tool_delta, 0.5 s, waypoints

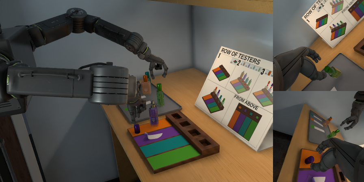R -65 523 962, 0 100 0, 19 0 98, 39, tips 13 14 104, 20 66 106, 6 65 106, -8 33 55, -18 33 50. L 53 446 1210, 0 100 1, -97 0 -25, 39, tips 13 -13 105, 20 -65 105, 5 -65 105, -8 -34 55, -18 -33 50. Base. Camera 604, -5 39 92, 99 12 0

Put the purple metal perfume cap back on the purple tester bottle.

R500500537500500500501t500501500i500499500m500499500l500500499 L500500500500500500501t500500499i500500500m500500500r500500500l499500500 B500500500
